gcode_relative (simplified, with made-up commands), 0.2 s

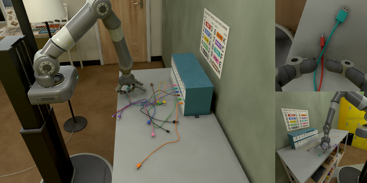R 435 277 29, -6 24 -97, 95 31 2, 13, tips 0 -19 158, 30 125 157, 0 17 160, -30 125 157. Base. Camera 509 -1015 893, 0 83 -55, 100 -4 -5

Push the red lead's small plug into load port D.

G91 G1 X-3.5 Y14.8 Z-2.0 A-1.0 B-0.6 C0.7 S11.4
